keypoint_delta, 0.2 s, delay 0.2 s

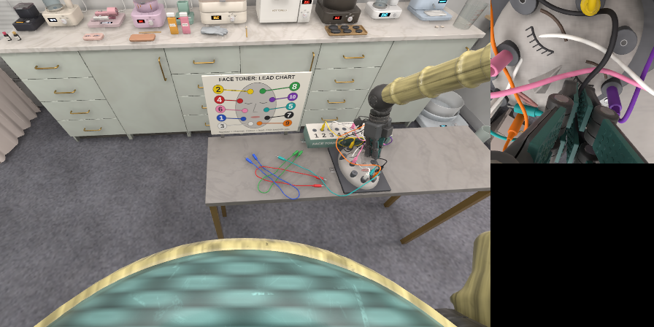R 506 714 585, 18 94 -28, 84 1 55, 3. Base. Camera 808, 0 80 60, 100 0 0

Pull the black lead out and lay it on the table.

R501504499503500502495500497 B500500500
